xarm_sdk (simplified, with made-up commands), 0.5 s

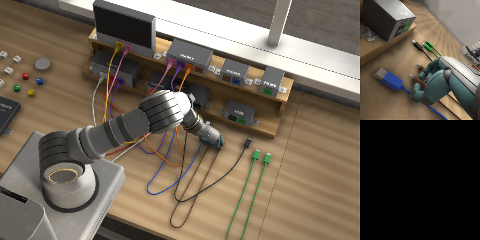R 437 -267 779, 10 -6 -99, -3 -100 5, 5, tips 14 27 90, 15 51 92, 5 37 62. Base. Camera -397 -458 2160, 53 19 -83, 39 -92 4
arm.set_servo_cartesian([437.3, -267.5, 779.4, 177.0, -5.8, -1.6])
arm.set_gripper_position(50)
arm.move_thumb(14.4, 26.5, 90.4)
arm.move_index(14.9, 51.1, 92.0)
arm.move_middle(5.1, 36.5, 62.3)
base.move(0.0, 0.0, 0.0)

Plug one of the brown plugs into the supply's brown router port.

arm.set_servo_cartesian([437.0, -267.5, 779.1, 177.1, -5.9, -1.6])
arm.set_gripper_position(0)
arm.move_thumb(16.5, 42.7, 82.2)
arm.move_index(18.8, 32.9, 82.0)
arm.move_middle(5.1, 36.5, 59.8)
base.move(0.1, -0.1, 0.0)
